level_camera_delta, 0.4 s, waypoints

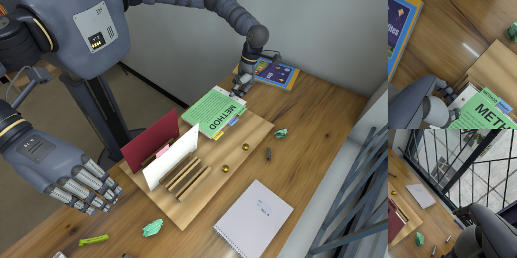R -199 365 166, 16 98 -8, 89 -18 -42, 96, tips 15 -12 123, 21 106 124, 4 106 125, -13 107 122, -28 104 102. L 142 565 615, -62 64 -45, -51 -77 -39, 13, tips 15 -32 124, 23 -60 124, 7 -60 124, -10 -42 60, -22 -39 55. Camera 630, -2 78 62, 100 3 0

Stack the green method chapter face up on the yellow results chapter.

R500500500 L501497502500500500503t500500500i501496501m499497501r500501504l501501503
